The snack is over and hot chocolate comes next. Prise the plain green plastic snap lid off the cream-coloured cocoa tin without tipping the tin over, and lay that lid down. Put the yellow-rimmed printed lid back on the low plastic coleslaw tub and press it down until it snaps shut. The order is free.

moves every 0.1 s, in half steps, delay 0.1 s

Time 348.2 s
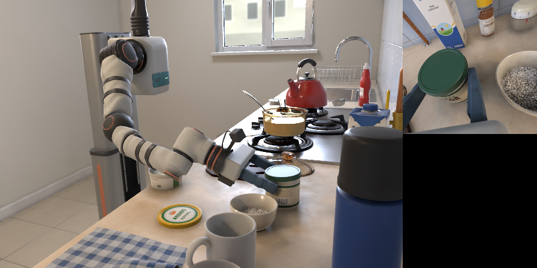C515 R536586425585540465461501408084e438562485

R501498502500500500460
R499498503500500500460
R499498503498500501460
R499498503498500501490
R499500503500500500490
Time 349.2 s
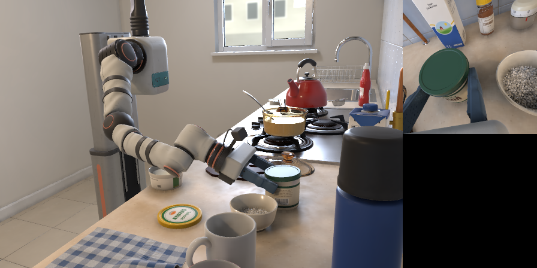C515 R536586425581547466461501408074e439560484

R497510503510500528500
R496510501510500528500
R496510501512500528500
R496510501510500528500
R497508503509500525510
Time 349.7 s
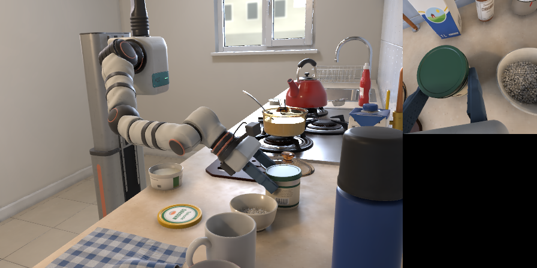C515 R536586425571565471461501408074e443556481

R498504501503500509500
R498498501495500493500
R500496500494500489500
R498496501495500491500
R498498501
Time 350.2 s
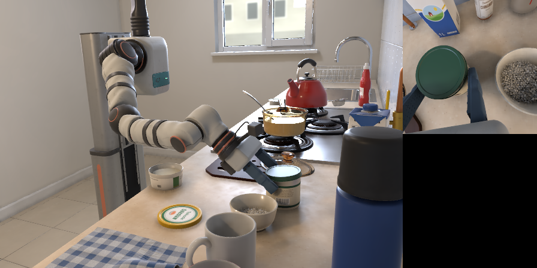C515 R536586425570565471461501408084e444555480

hold
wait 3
R499498503500500500512
R498498501
R496498495
R495496491
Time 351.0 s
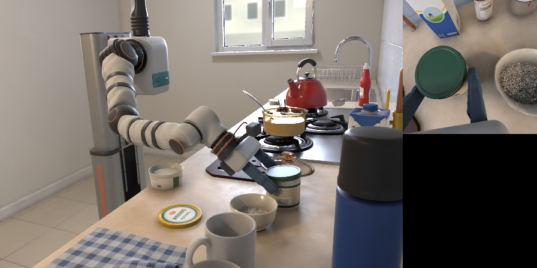C515 R535586424571564470461500408084e443555481

R502484493503500509500
R511472494507500521500
R514468497510500524500
R513468500510500522493
R508480506505500515500
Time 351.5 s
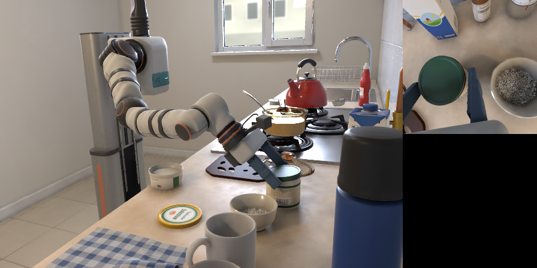C515 R537582422563573474461500408096e451549478

R505492513
hold
R499498504
hold
R501498504500500500460
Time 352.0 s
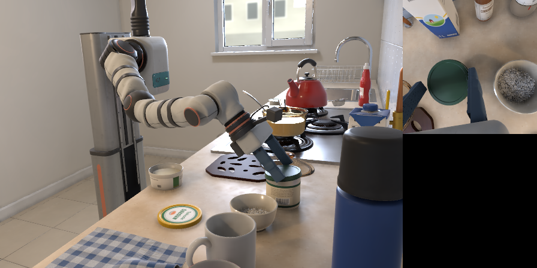C515 R538579423558578476461500408089e456546478

R499498504500500500460
R499498503500500500490
R499498503500500500490
R499498503500500500490
hold
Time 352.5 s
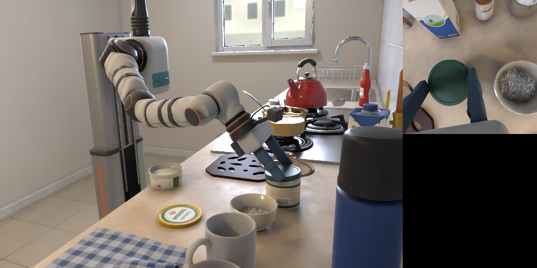C515 R539579423558578476461500408080e456546478

hold
hold
hold
R495486504
R489474506501500504500
R473466514504500511500
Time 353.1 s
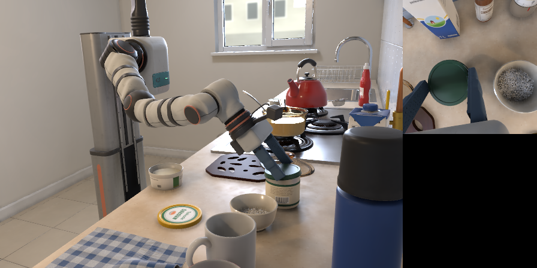C515 R538578423557578476461500408080e455546478

R457464521505500515500
R453476523506500511500
R458488519
R475496513
R492500507501500502500
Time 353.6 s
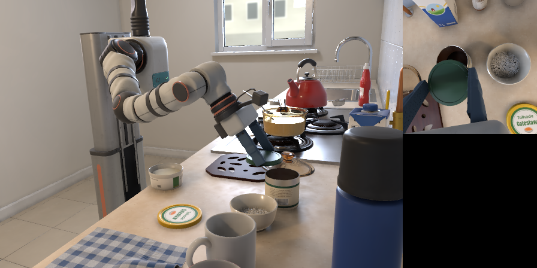C515 R528571427551583479461500408080e449546476

hold
hold
R482504508500502500500
R465512514
R450530522500502500500
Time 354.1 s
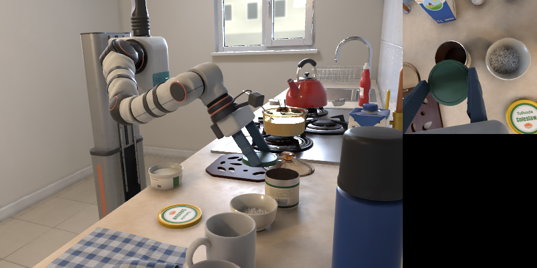C515 R525573429550584478461500408080e446547476

R442550527500504500500
R453570523
R467580516
R484572510
R496556506
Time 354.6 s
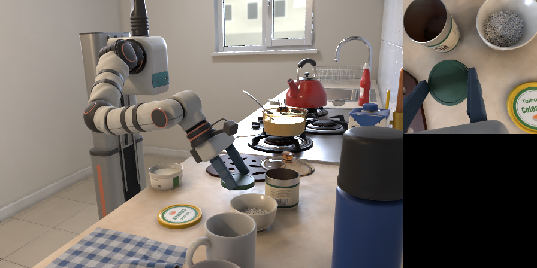C515 R513590433550584477459500409080e429551476

R499534503
R499516503
R499504503
hold
hold
hold
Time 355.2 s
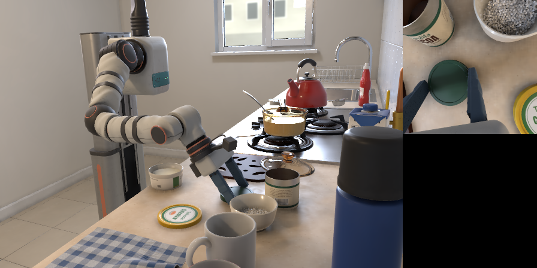C515 R513597433550584478459500409080e428554478

hold
R501498502
hold
hold
R501498502500500500516
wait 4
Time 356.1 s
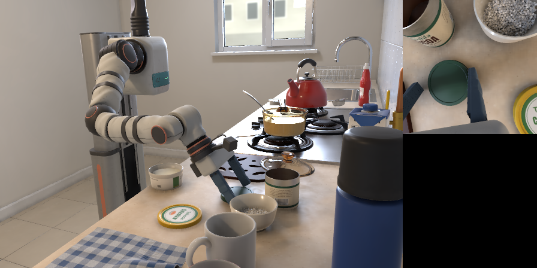C515 R513596433550584478459500409096e428554478

R497496499
R495492493
hold
hold
hold
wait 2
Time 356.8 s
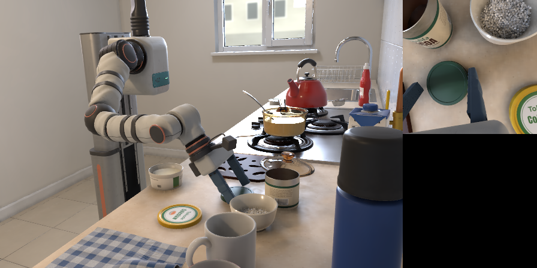C515 R513596432550584478459500409096e428554478

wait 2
R494470506
R488440508
R484416510
R479406507
R465426491501498502500
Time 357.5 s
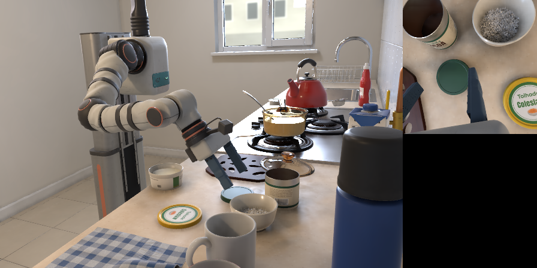C515 R511584433550584477459500409096e425548475

R452460470
R438494450501496502500
R429514436501494504500
R424522429501494504500
R426522433501496504500
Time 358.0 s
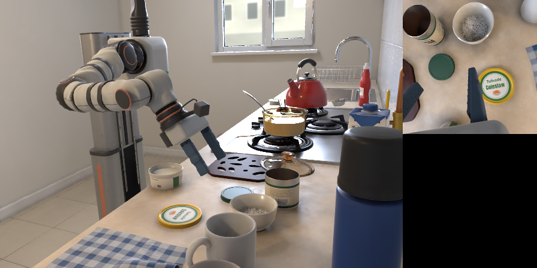C515 R496576423549585480462500407096e415534471

R436520444499496504500
R451516456
R473510478499500503500
hold
hold
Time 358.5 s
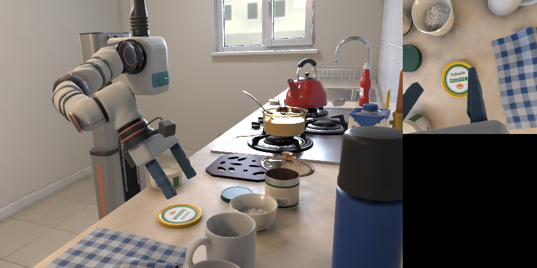C515 R481580409547586483466500406096e414533470

hold
R508520497
R516544492
R525558491
R525562491
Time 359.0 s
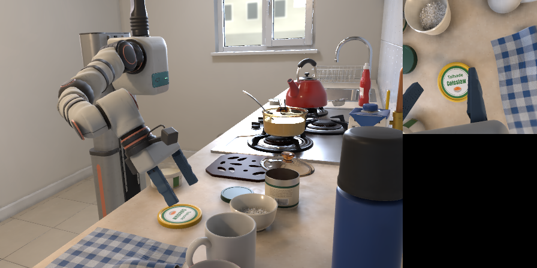C515 R482585408547586483465500406096e418537471

R514546497
R499528504
R490512508
R489502506500500500500
R493498505
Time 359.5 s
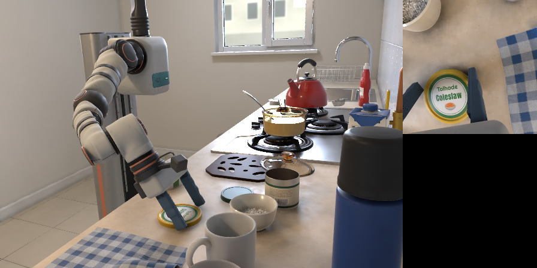C515 R485596407547587483465500406096e424543472

hold
hold
R501498504500500500495
hold
hold
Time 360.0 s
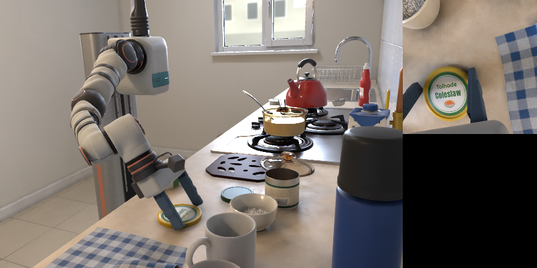C515 R484596407547587483465500406095e423543473

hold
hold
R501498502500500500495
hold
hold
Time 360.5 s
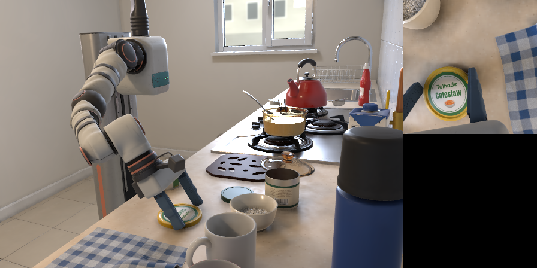C515 R484596407547587483465500406095e423543473

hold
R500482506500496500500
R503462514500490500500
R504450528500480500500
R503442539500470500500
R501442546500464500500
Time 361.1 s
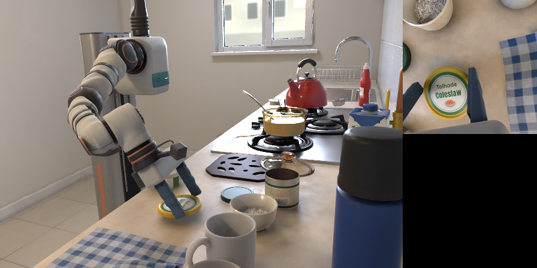C515 R485588411549587488476500403096e419539471

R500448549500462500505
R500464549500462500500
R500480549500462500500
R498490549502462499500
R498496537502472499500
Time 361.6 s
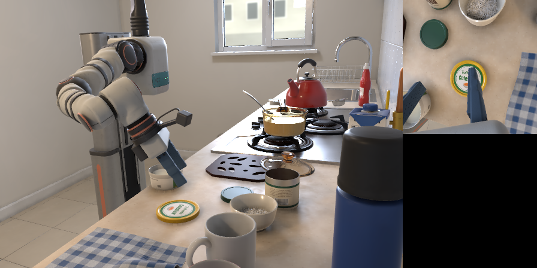C515 R485578422550587504509499400091e415534471

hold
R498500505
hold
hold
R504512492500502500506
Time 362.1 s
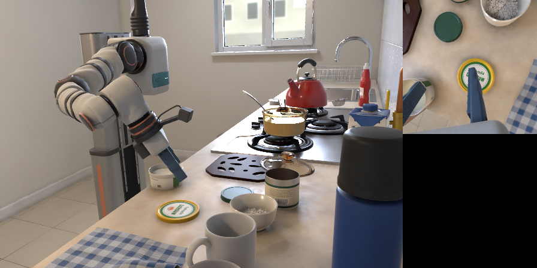C515 R485578426549586511521500402091e414533471

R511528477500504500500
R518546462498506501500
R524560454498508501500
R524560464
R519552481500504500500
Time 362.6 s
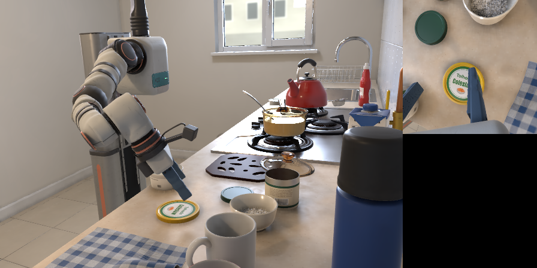C515 R488588418550586509517500401096e428541471

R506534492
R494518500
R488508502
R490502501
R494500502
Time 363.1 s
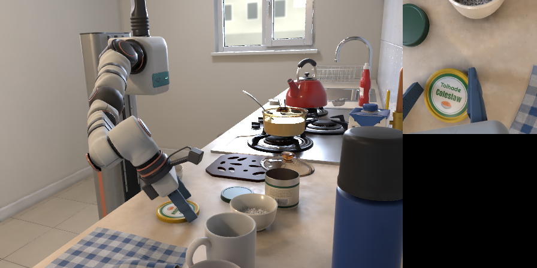C515 R489596415550586508515500401096e435541471

hold
hold
R499498503498500501493
hold
hold
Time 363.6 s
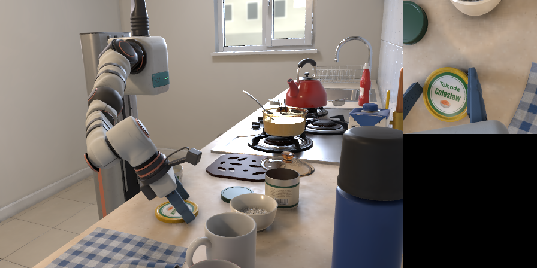C515 R489597415550587507515500401096e434541471

hold
hold
hold
R501486508500498500500
R499470515500494500500
R497446533500484500500
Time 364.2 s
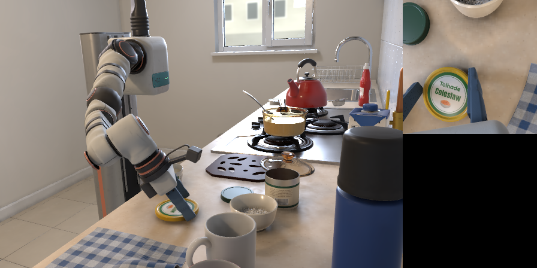C515 R489595416549587508516500401095e434542471

R494430549500474500500
R491434560500468500500
R489446565502464499500
R491464565502462499500
R491480560502462499500
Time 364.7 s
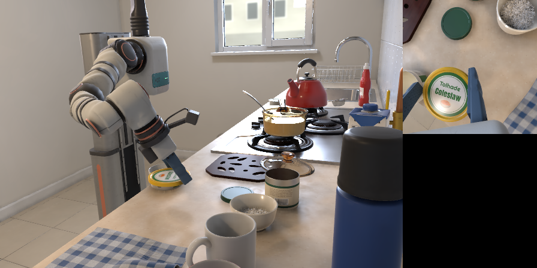C515 R487579429545587520542499409095e423539471

R491490558502462499500
R488492557501462502500
R488490557501462502500
R491490558502462499500
R490492556502462499500
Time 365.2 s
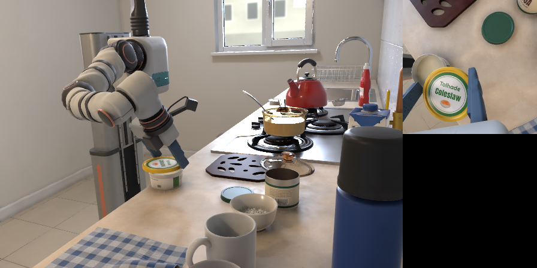C515 R484576445534587535572500430095e418537471

R489492555500462500500
R489492555500464500500
R489490553502466499500
R490492539502474499500
R494496525500482500500
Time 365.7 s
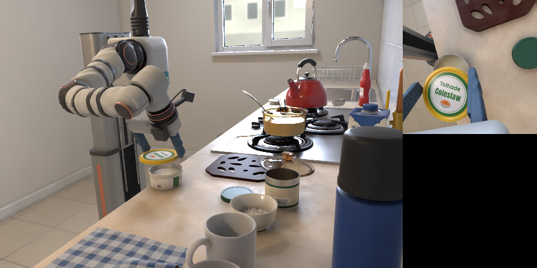C515 R481574459521587545591500458095e416537471

R499498515
R500498506501498502500
hold
R501500502500500500500
R501502504
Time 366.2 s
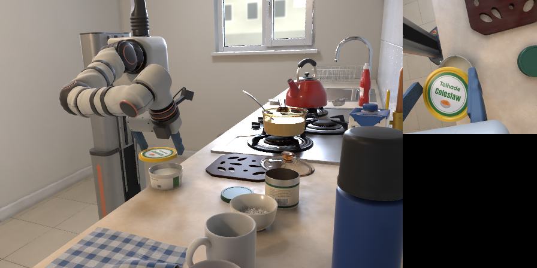C515 R481574461518587547593500464095e417537471

R507514519494500502500
R512530534489500504500
R514542542487500505500
R516546539489500504500
R510536524494500502500
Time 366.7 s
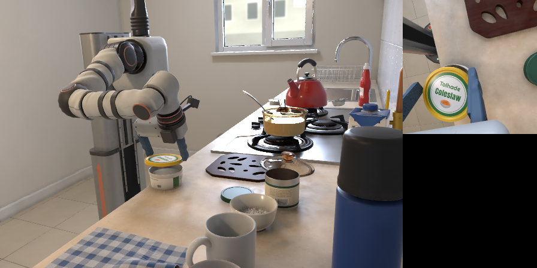C515 R484582468515591539593500464095e415539472

R503522508
R497512497
R495504491
R496500489498500501500
R497500491500500500500
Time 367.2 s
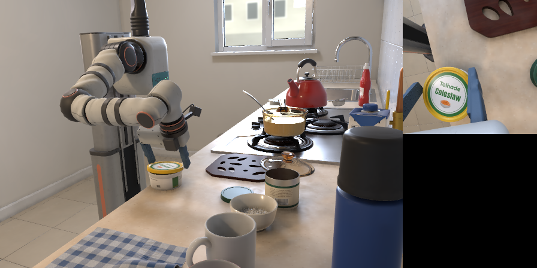C515 R484586468515591538593500464095e415543474

R499500496506500498500
R500500500509500497500
R501502502511500496500
R501502502511500496500
R501502502
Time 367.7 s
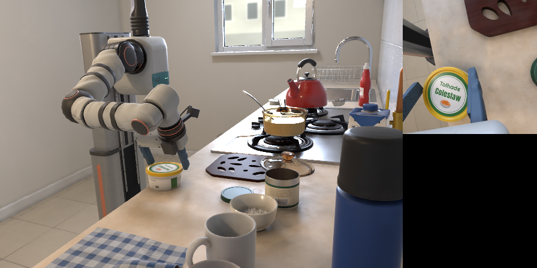C515 R483586467517587545593500464095e416544474

hold
R501502504499500498500
hold
R501502502
R501502502500500500490
R501504502
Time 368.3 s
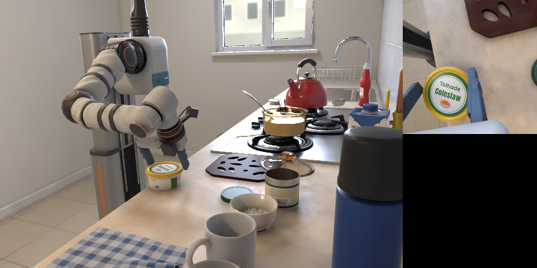C515 R483586467518587547593500464095e416544474

R501508502
R501512502
R503516501
R503518501
R503518501
